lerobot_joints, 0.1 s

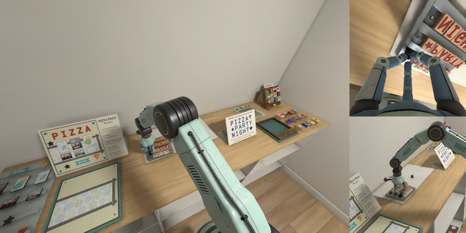R joints -15 46 83 -1 47 107, 560 155 66, 0 1 -100, -3 -100 -1, 11, tips 0 -10 146, 13 7 147, -13 8 147. Torso joints 311. Base. Camera 49 177 736, 73 -30 -62, -38 -93 0
{"j1.pos": -15.0, "j2.pos": 45.9, "j3.pos": 82.5, "j4.pos": -1.1, "j5.pos": 46.5, "j6.pos": 107.1, "grip.pos": 7, "thumb_x.pos": 0.0, "thumb_y.pos": -9.8, "thumb_z.pos": 146.5, "index_x.pos": 12.5, "index_y.pos": 7.3, "index_z.pos": 146.7, "middle_x.pos": -13.3, "middle_y.pos": 7.9, "middle_z.pos": 146.6, "t1.pos": 311.3, "forward.pos": 0.0, "left.pos": 0.0, "turn_left.pos": 0.0}

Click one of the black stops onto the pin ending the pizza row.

{"j1.pos": -14.9, "j2.pos": 45.7, "j3.pos": 82.9, "j4.pos": -1.1, "j5.pos": 46.4, "j6.pos": 107.1, "grip.pos": 1, "thumb_x.pos": 0.0, "thumb_y.pos": -5.5, "thumb_z.pos": 146.9, "index_x.pos": 7.5, "index_y.pos": 4.3, "index_z.pos": 146.7, "middle_x.pos": -9.3, "middle_y.pos": 4.9, "middle_z.pos": 146.6, "t1.pos": 311.3, "forward.pos": 0.0, "left.pos": 0.0, "turn_left.pos": 0.0}
